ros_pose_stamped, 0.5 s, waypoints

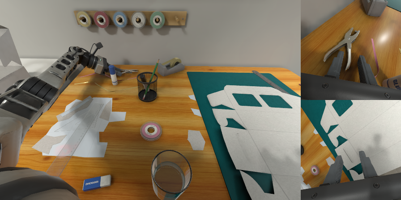R 427 -215 969, 32 27 -91, 1 -96 -28, 36. L 591 470 767, 59 -60 -54, -71 -70 0, 32. Base. Head 27 41. Camera 115 38 1109, 67 34 -66, 45 -89 0
right_pose: {position: {x: 0.4268, y: -0.2147, z: 0.9688}, orientation: {x: -0.976, y: 0.018, z: -0.163, w: 0.142}}
right_gripper: {position: 0.0360}
left_pose: {position: {x: 0.5907, y: 0.4699, z: 0.7670}, orientation: {x: 0.811, y: -0.338, z: 0.441, w: 0.183}}
left_gripper: {position: 0.0316}
base: {forward: 0.0000, left: 0.0000, turn_left: 0.000}
head: {pan: 0.470, tilt: 0.720}

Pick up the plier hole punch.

right_pose: {position: {x: 0.4265, y: -0.2139, z: 0.9690}, orientation: {x: -0.976, y: 0.019, z: -0.163, w: 0.142}}
left_gripper: {position: 0.0196}
base: {forward: 0.0001, left: 0.0000, turn_left: 0.000}
head: {pan: 0.469, tilt: 0.720}
